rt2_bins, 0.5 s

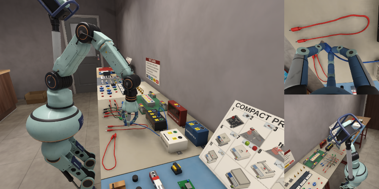R 369 -286 62, -8 8 -99, 65 -75 -12, 16, tips 0 -28 148, 8 4 145, -11 4 145. Base. Camera 242 -1034 499, 25 91 -33, 96 -27 -1

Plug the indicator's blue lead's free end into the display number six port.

0 128 128 128 128 128 128 255 128 145 124 128 128 128 128 128 128 128 128 128
